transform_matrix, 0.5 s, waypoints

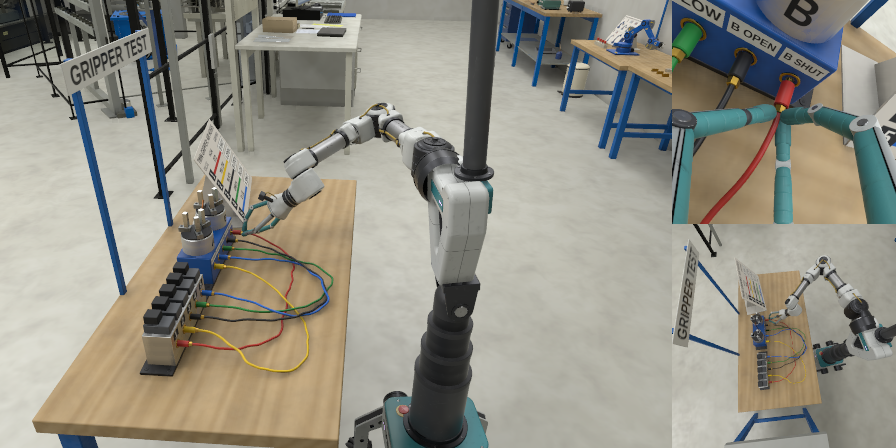R 586 -418 58, 72 -21 -66, -22 -97 7, 2, tips 0 -15 198, 4 0 198, -4 1 198. Base. Camera 386 1064 917, -6 -87 -49, -100 6 1
matrix: 0.659 -0.225 0.718 0.586 -0.100 -0.972 -0.213 -0.418 0.746 0.068 -0.663 0.058; gripper: 0.002; thumb: 0.000 -0.015 0.198; index: 0.004 0.000 0.198; middle: -0.004 0.001 0.198
base: 0.000 0.000 0.000

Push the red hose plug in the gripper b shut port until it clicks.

matrix: 0.641 -0.228 0.733 0.587 -0.093 -0.971 -0.221 -0.418 0.762 0.074 -0.644 0.057; gripper: 0.003; thumb: 0.000 -0.008 0.197; index: -0.003 -0.001 0.196; middle: 0.002 -0.001 0.195
